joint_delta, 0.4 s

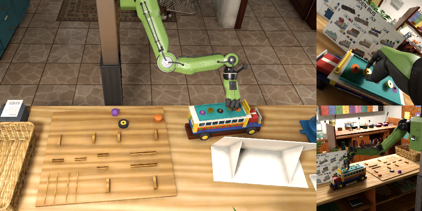R joints 17 39 84 -96 79, 472 -526 169, 0 -1 -100, 2 -100 1, 8, tips 10 31 125, 21 64 125, 6 44 70, -10 42 62. Torso joints 880. Base. Camera 1 -1477 1172, 9 69 -72, 100 -8 4

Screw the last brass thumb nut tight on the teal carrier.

R501499500499500492t506498500i495502500m500500500r500500500 B500500500
